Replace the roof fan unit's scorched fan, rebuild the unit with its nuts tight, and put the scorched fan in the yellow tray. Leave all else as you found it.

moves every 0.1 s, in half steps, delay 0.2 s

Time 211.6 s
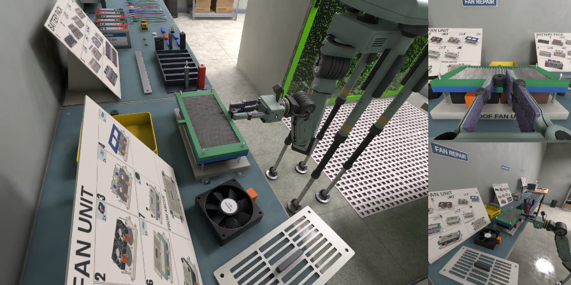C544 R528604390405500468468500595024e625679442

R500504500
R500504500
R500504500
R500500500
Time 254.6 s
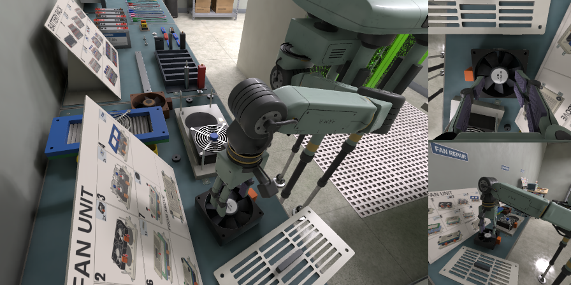C544 R522609317500600500417500444059e601569356

hold
hold
R498502501
R498506501
R498510501
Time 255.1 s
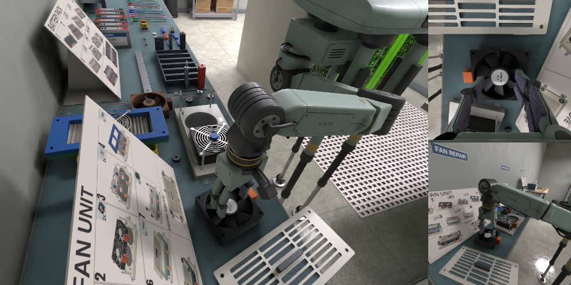C544 R522610317500600500417500444059e601569356

R498512501
R498512501
R500510500500502500500
R500510500
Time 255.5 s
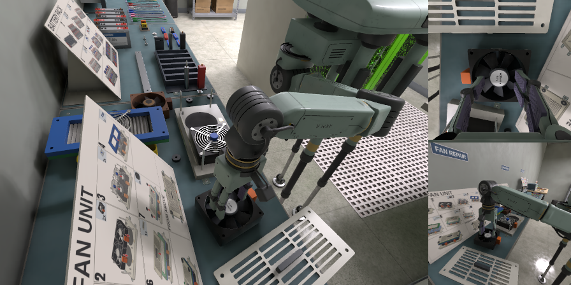C544 R522612317500600500417500444059e601570356

R500510500
R500512500
R500510500
R500508500
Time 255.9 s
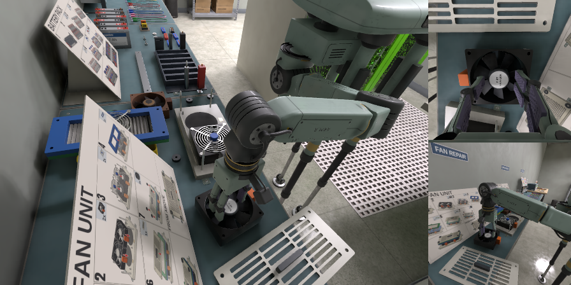C544 R522614317500600500417500445059e601571355

hold
hold
hold
R500500500500500500460
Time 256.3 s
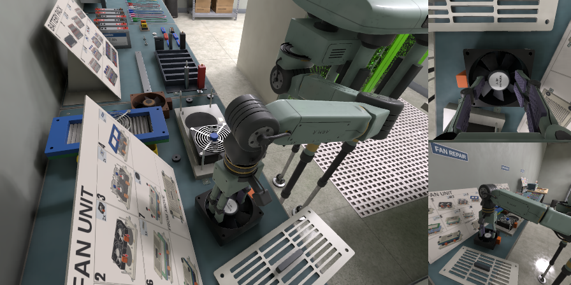C544 R522615317500600500417500445059e602571355

R500500500500500500460
R500500500500500500460
R500500500500500500460
R500500500500500500460
R500500500500500500490
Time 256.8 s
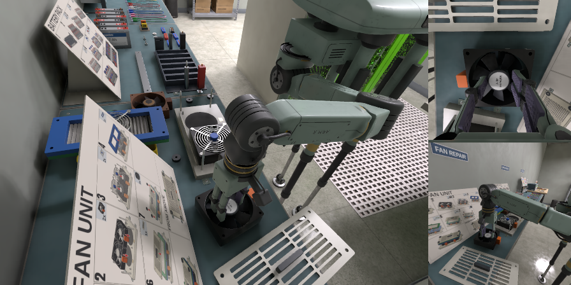C544 R522615317500600500417500444045e602571355

R500500500500500500490
R500500500500500500490
R500486500
R500462500
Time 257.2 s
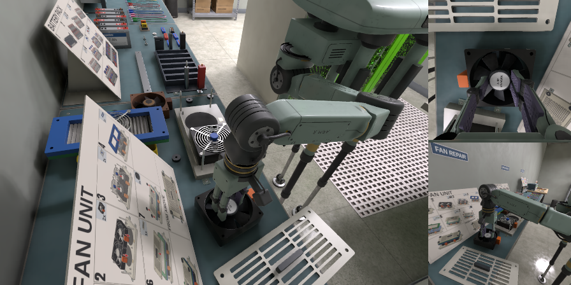C544 R522615317500600500417500445044e602571355

R500426506500502500500
R501398516500506500500
R504384537500508500500
R508388563500508500500e506458519
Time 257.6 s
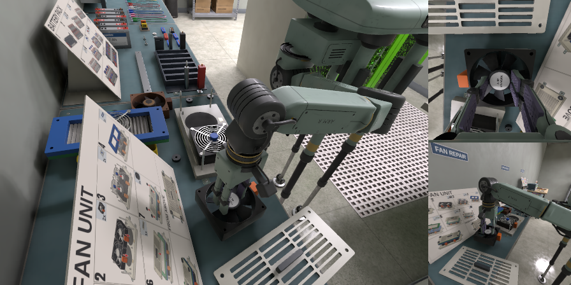C544 R522602318500600500416500446044e600565357

R515408590500508500500e521470518
R518432612500510500500e530488513
R518460625502510499500e534494514
R514480632502508499500e531498511
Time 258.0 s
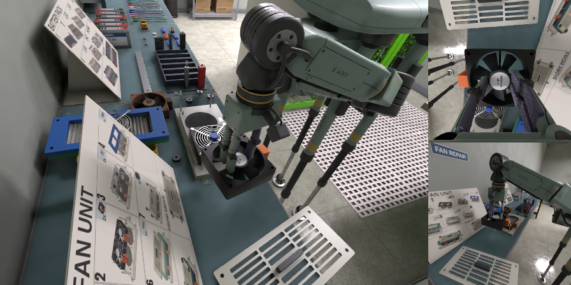C544 R524583335500600499413499451044e604558361

R503492632502508499500e514500504
R485498632502508499500e491498497
R459500630504510499500e455502485
R437502622504508499500e424500479
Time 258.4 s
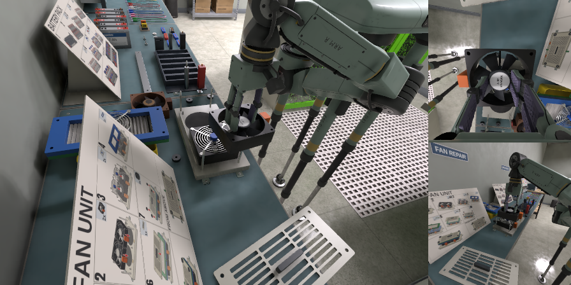C544 R525581361500600499410499457044e607558362

R426506613502508499500e405496479
R420514609502508499500e399486489
R425530598503510501500
R437552582501508502500
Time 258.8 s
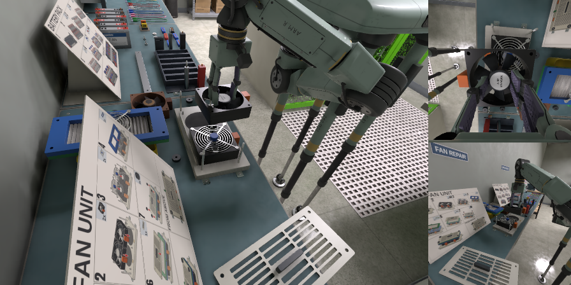C544 R511582385501600499407500462044e590556359

R455564555501506502500
R476566529
R493554511503502501500
R499536503
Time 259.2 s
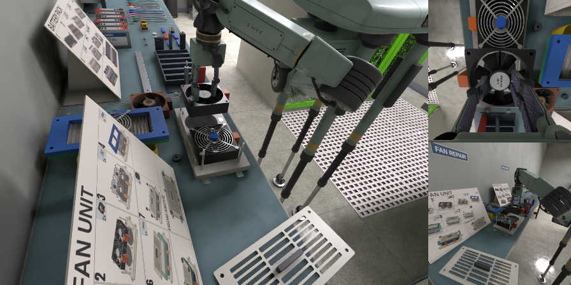C544 R501594397500600499406500466044e579556358

R500518500
hold
R500502500
hold
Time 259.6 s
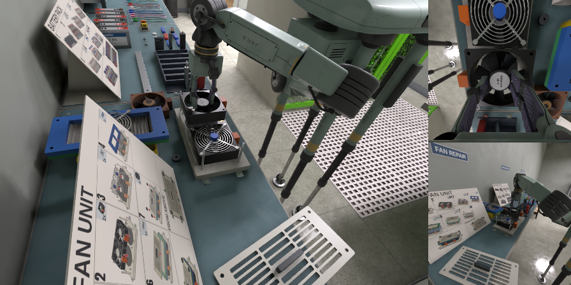C544 R501599398500600500406500467044e580559357

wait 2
R500500500
R502504499500502500500
R502508499
R502510499
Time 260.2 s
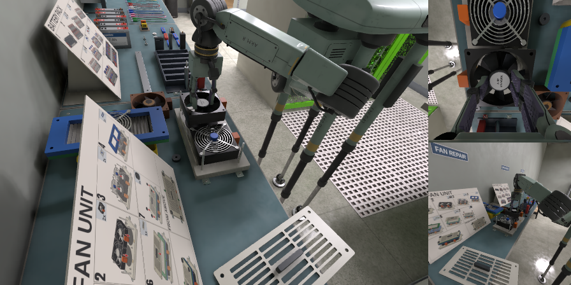C544 R501599398500600500406500467044e580559357

R500510500
R501508502
R501508502
R500508500
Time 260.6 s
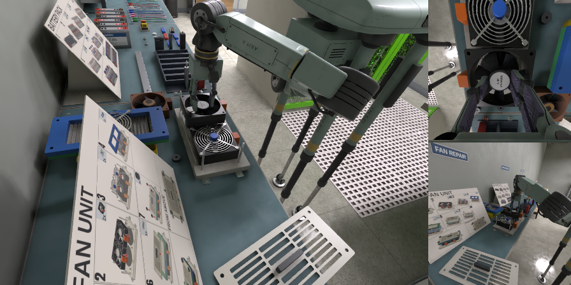C544 R501602397500600500405500468044e580560356

R500510500
R502510499
R502508499
R500508500
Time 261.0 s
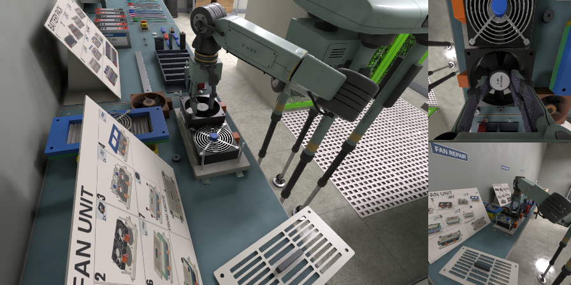C544 R501604398500600500405500468044e580561356

R500508500
R500510500
R500510500
R500508500e496512495
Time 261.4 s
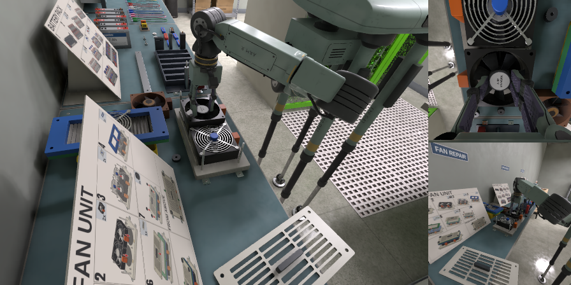C544 R502606398500600500405500468044e580562356

R500508500e496512495
R500510500e499506498
R500510500
R500508500
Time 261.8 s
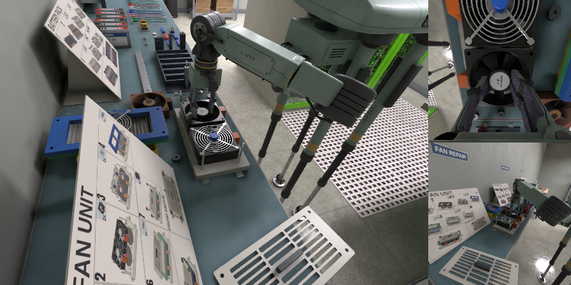C544 R502608397500600500405500467044e580564355

R500506500
hold
hold
R500498500
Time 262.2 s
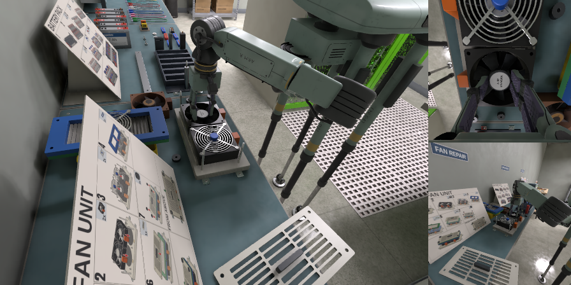C544 R502610398500600500405500467044e580564355

hold
hold
hold
R500500500500500500512
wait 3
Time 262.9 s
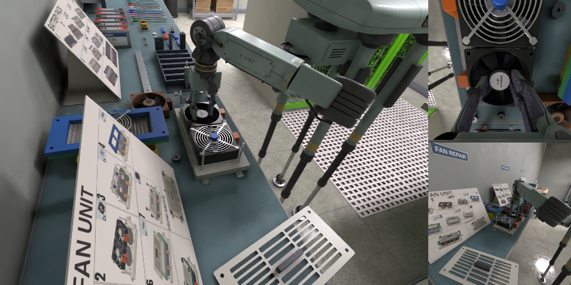C544 R502610398500600500405500467050e580564355

R500498500
R500482500
R497458499
R480434490
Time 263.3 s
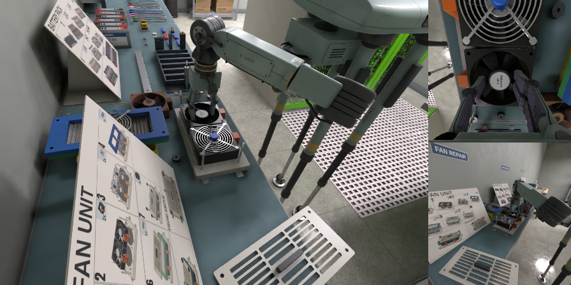C544 R502609398500600500405500468056e580563355

R455420479
R427426465
R408442457e422478518
R398464452e413490518
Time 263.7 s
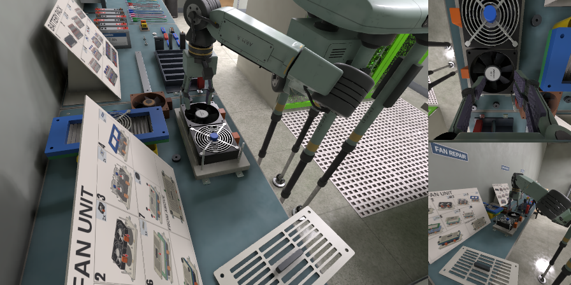C544 R493594393500600501405500468056e573556358

R389476446e408494522
R389488446e409500524
R387494445e404504530
R385500445e401508537
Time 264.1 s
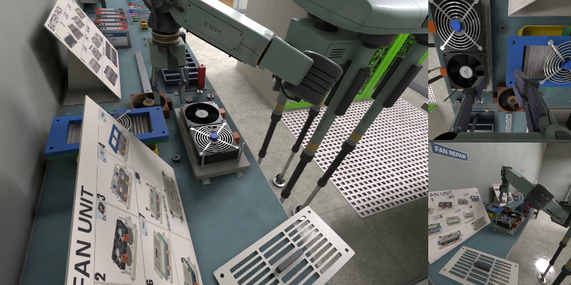C544 R472588383501600501405501468056e555555362

R389504446e401510543
R398506452e404512548
R412512457
R432520466
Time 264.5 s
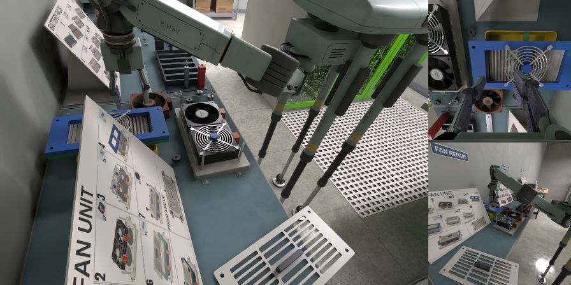C544 R450588373501600502405501468056e534557371

R452528476
R474530485
R490524495
R497514499
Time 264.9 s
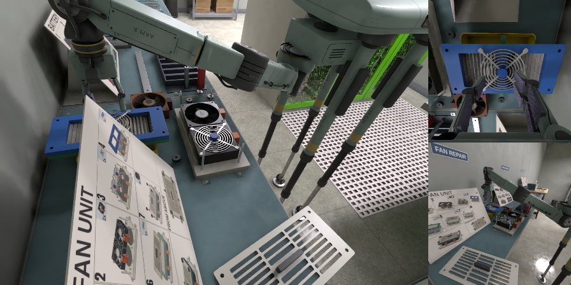C544 R440592368500600501405501468056e525560377

hold
hold
hold
R500500500500500500482
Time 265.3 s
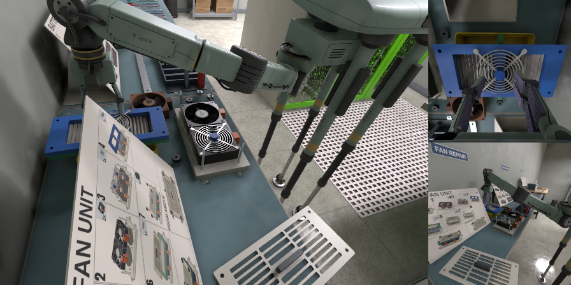C544 R439594368500600500405500468056e524561377

R500504500
R499508498
R499512498
R499512498
R499510498
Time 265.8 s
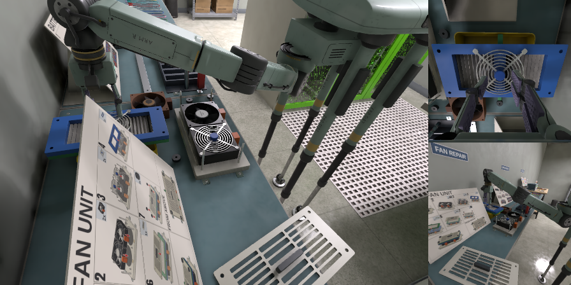C544 R439595367500600500405500468039e525562376

R499510498500498500500
R499510498
R500512500
R500510500
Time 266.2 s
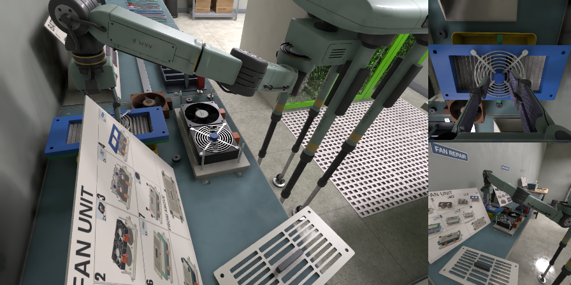C544 R439597367500600500406500467038e525563375

R500510500
R500506500
hold
hold
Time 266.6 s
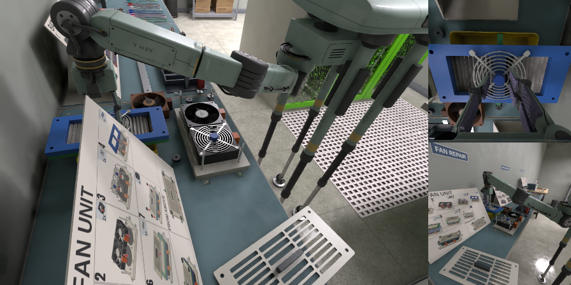C544 R439599367500600500406500467038e525564375

R500500500500500500462
hold
hold
hold
hold
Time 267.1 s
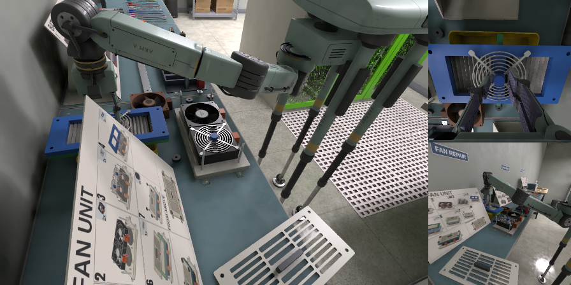C544 R439600367500600500406500467029e525564375

hold
hold
hold
hold
